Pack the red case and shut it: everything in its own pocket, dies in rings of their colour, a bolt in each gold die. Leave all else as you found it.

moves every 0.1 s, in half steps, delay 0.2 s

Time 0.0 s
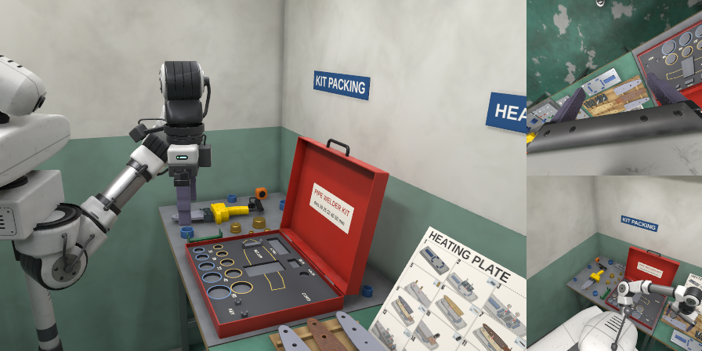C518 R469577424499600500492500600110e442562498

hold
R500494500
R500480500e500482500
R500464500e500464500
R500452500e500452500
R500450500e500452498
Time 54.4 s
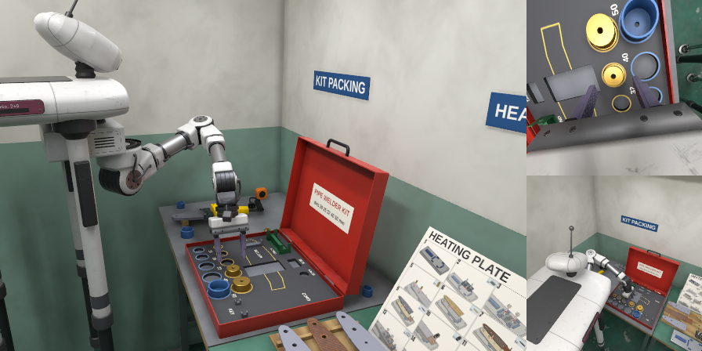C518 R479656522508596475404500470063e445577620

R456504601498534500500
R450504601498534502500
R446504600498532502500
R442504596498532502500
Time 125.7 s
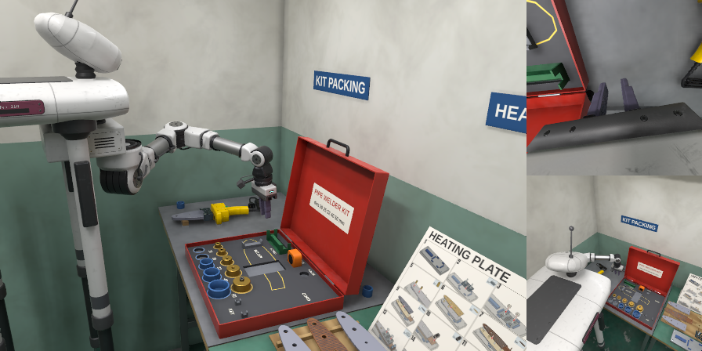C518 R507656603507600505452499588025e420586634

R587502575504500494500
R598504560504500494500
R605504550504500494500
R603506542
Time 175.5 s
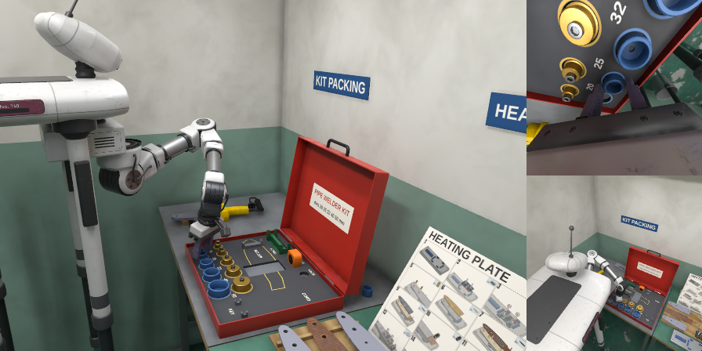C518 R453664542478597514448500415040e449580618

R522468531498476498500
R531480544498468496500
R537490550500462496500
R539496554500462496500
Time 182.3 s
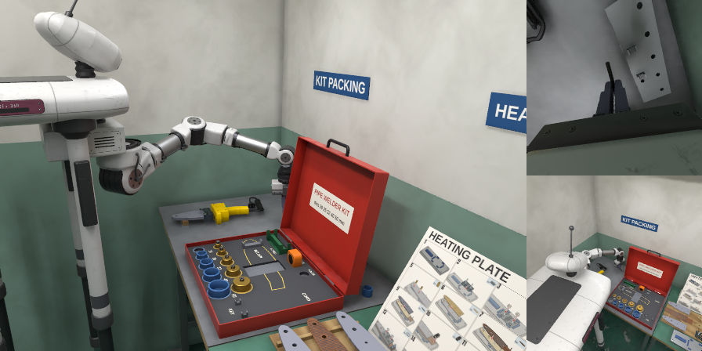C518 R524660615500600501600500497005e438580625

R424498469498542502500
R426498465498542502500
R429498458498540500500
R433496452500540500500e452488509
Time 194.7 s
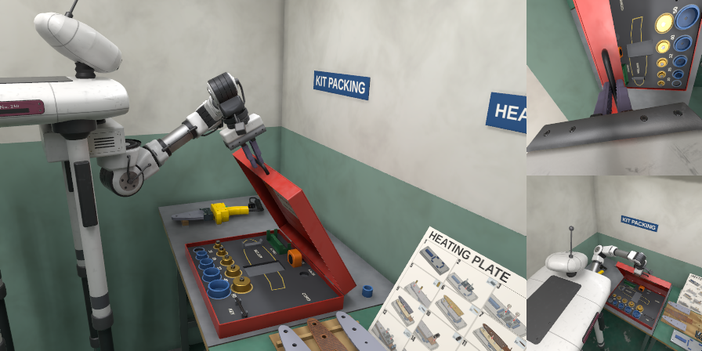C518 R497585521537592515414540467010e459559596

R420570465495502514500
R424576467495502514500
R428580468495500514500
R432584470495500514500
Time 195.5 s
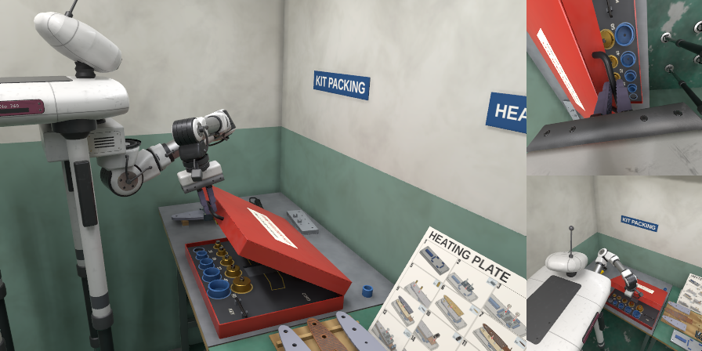C518 R466616509520598508409522465010e466568593

R459600483495502514500
R465602484495502514500
R473602488495502514500
R477600489497502512500e518564493
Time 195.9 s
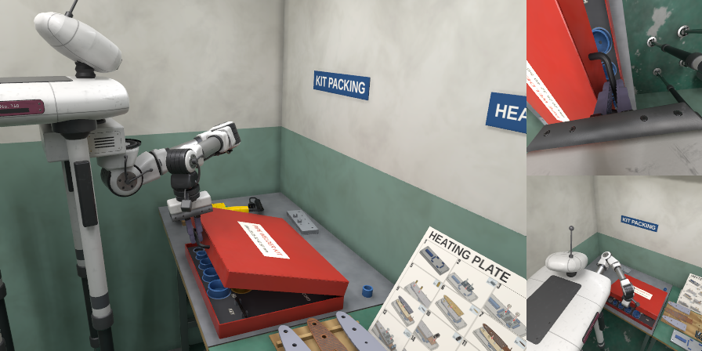C518 R456636505511599504407511464010e471577591

R486586493497502510500
R490566497497502508500
R494542498498502506500
R496528498500502504500
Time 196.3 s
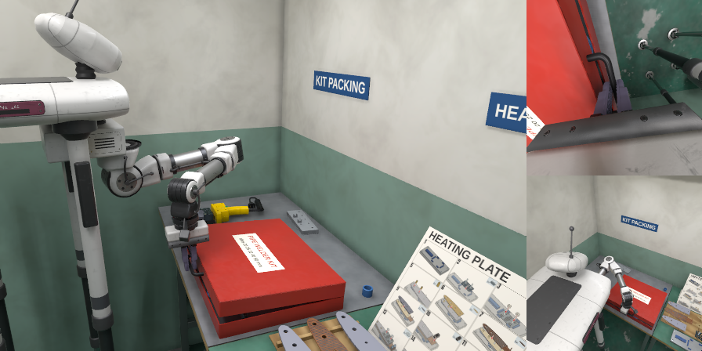C518 R452656503502600501407503464010e474590590

R498514498
hold
hold
R498508500500502502510
R498508500498502502509
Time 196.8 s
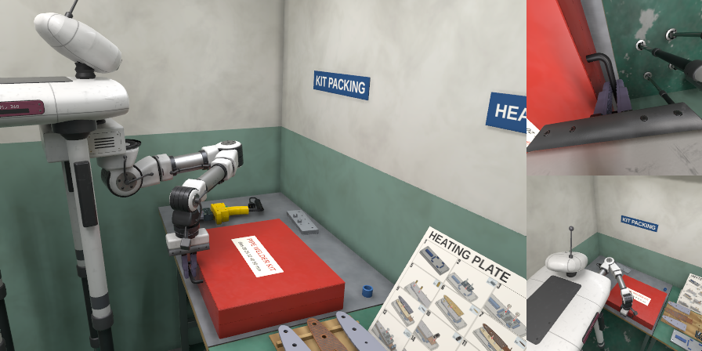C518 R452660503501600501407501464010e475594590

hold
R498506500500502500500
hold
hold
R500476500
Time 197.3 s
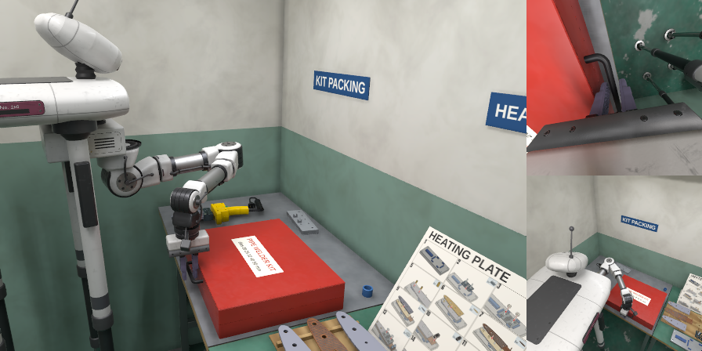C518 R451661503500600500407500464019e475594590

R500434498
R500426498
R500458500
hold
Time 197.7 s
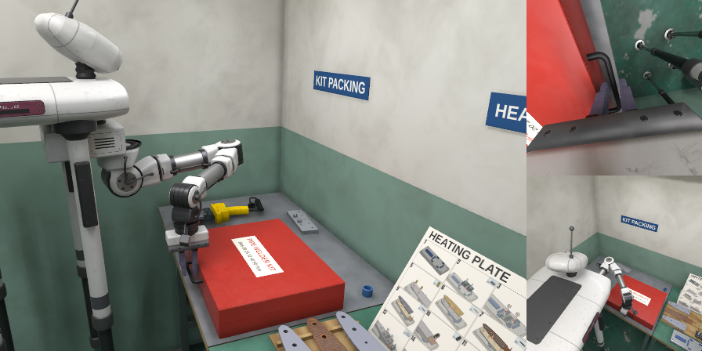C518 R451655503500600500406500465019e474591590

hold
R500500500
R506490500500498500524
R514474499498498500500
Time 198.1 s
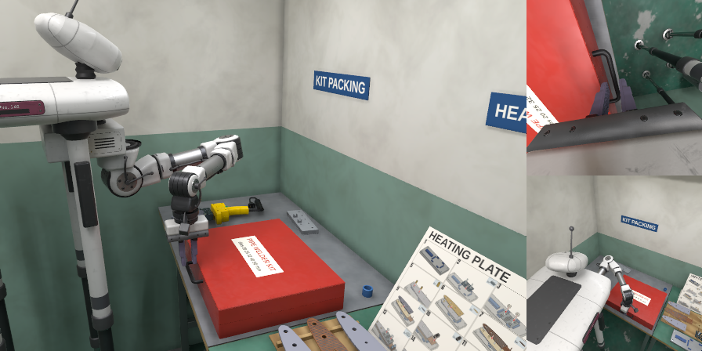C518 R451650503500600500406500465019e474588590

R538468500496496498500
R570472500496492498500
R596484500494488496500e489512521
R608494499492488497500
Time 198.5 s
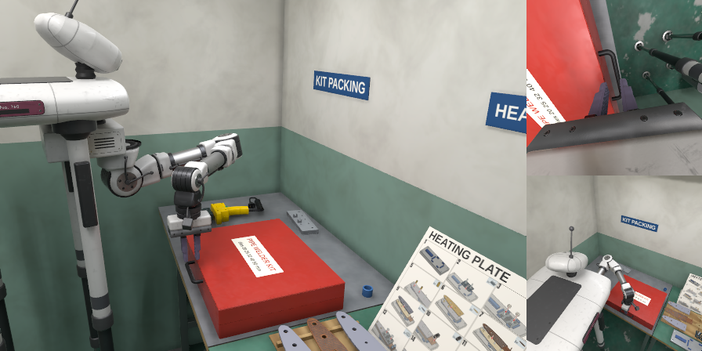C518 R455646503501600499407500463029e473587592

R612500499492488497500
R614502499492486495500
R614502499494486494500
R614502499494486494500
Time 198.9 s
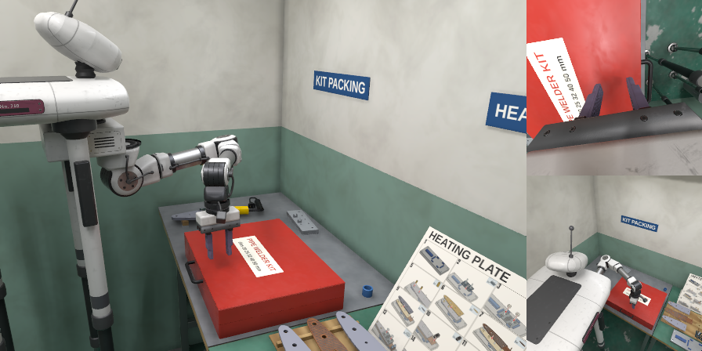C518 R476644502502600494410499455043e471590596

R614502499492488495500
R614502499492488493500
R614502499492486493500
R614500499494486492500
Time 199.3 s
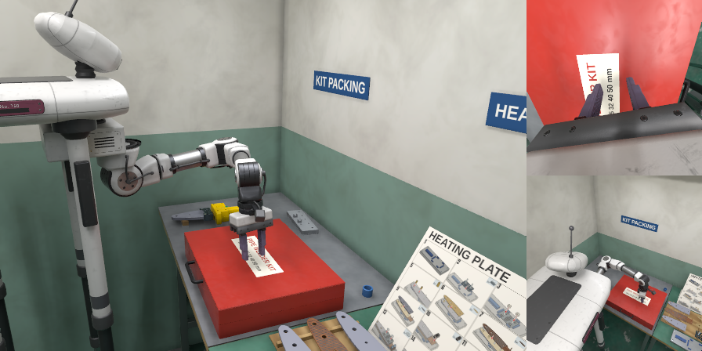C518 R500644502506599489415499447043e472592595

R614500499494486492500
R614500499494486492500
R614502499494488492500
R614502497494488492500
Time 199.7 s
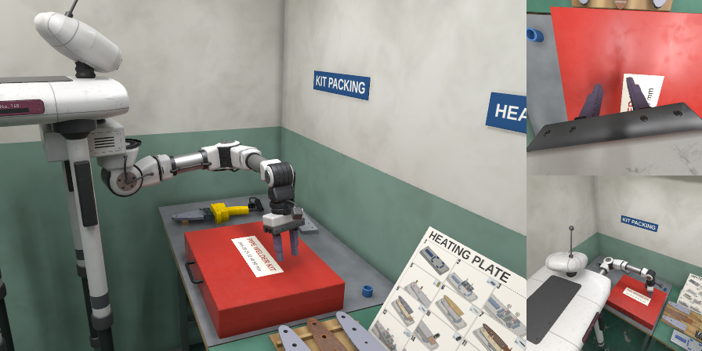C518 R523644501511598485421500439043e475594590

R614506497494486492500
R614508497494486492500
R612514499493486490500
R612522499493486490500
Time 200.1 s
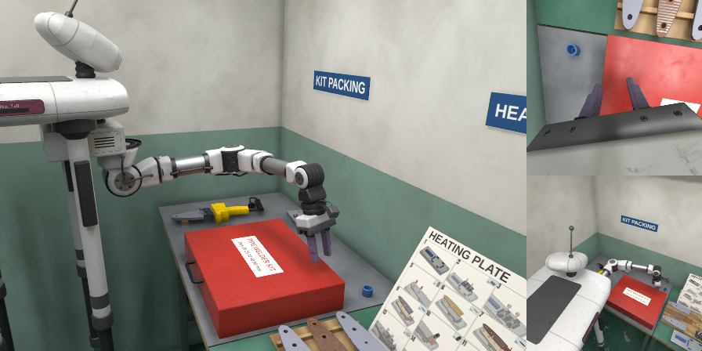C518 R547645501517597482427500432043e479595581

R604536498493488490500
R590550496494488492500
R566558498496492494500
R538556498
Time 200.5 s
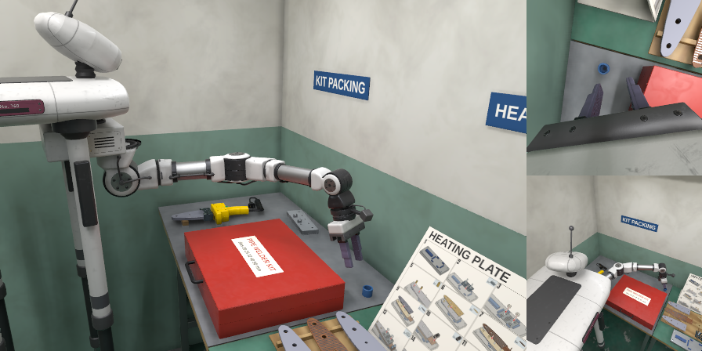C518 R570650500523595479434500425043e483599566

R518540497500498496500
R506520498
hold
hold
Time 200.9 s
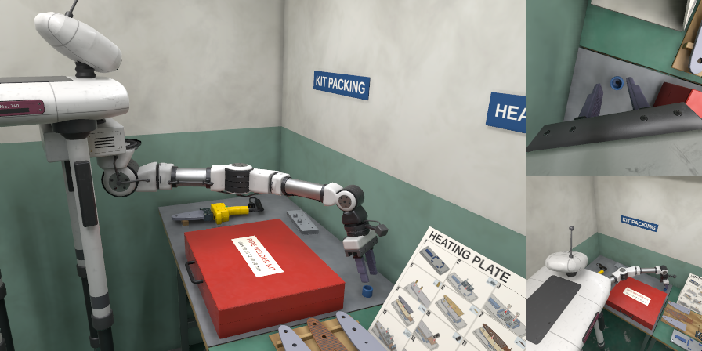C518 R579661500526594478437499423043e485604557

hold
hold
R498508496
R498516492
R498522494
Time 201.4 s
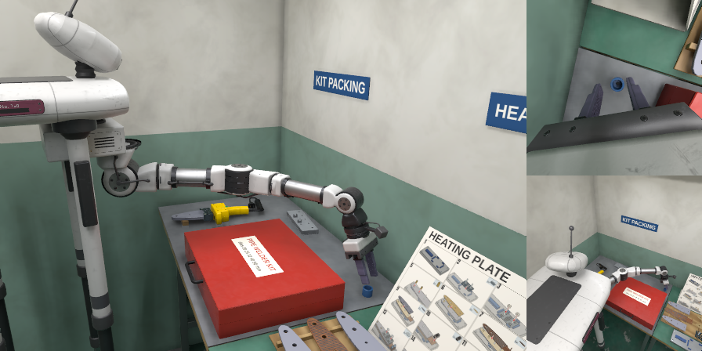C518 R579661500527594478437500422043e485605557

R500522498
R500526500
R500528500
R500518500
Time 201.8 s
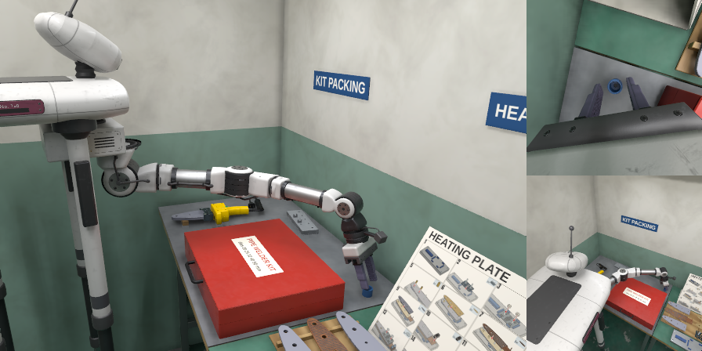C518 R579665499527594478437500422043e484607557

R500506500
hold
hold
R500500500500500500460
R500500500500500500460
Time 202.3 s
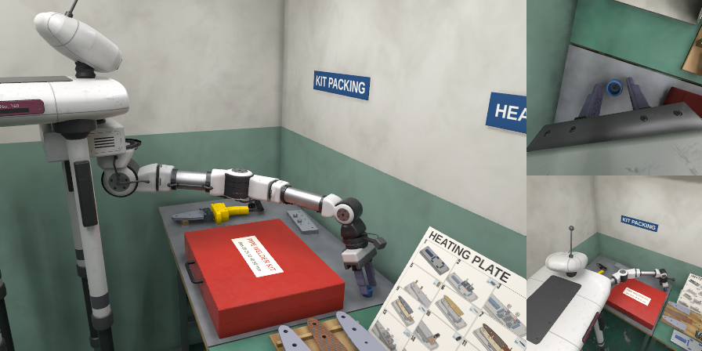C518 R579669499527594478437500422043e484608556

R500500500500500500460
hold
R500500500500500500467
hold
R500498498
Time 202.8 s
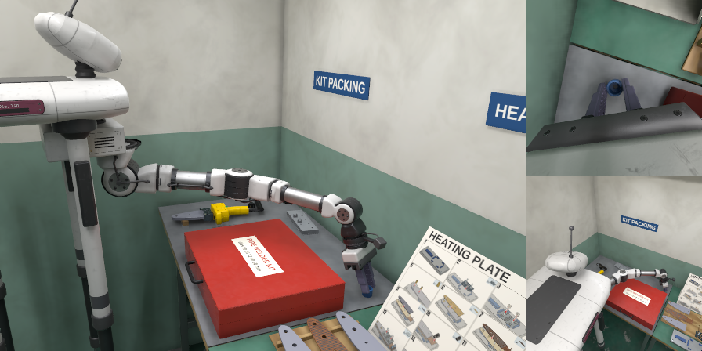C518 R579669499527594478437500422028e484608556

R500492498
R500480500
R496456504
R491430509500502500500
R473414524500510500500
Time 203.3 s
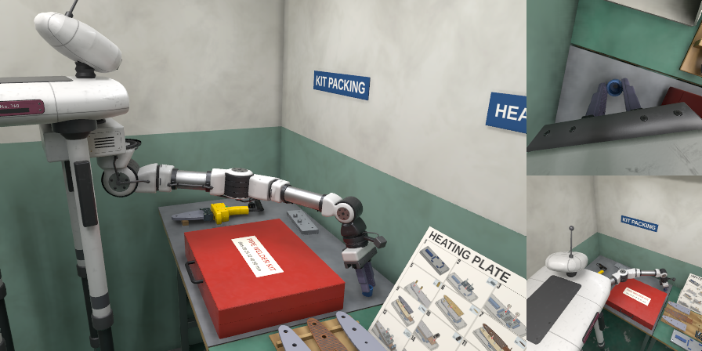C518 R579667499527594478437500422027e484608557

R456412537500516502500e487470575
R437426556500518502500e474476602
R424442565500520502500e467484610
R416464573500520502500e459490613
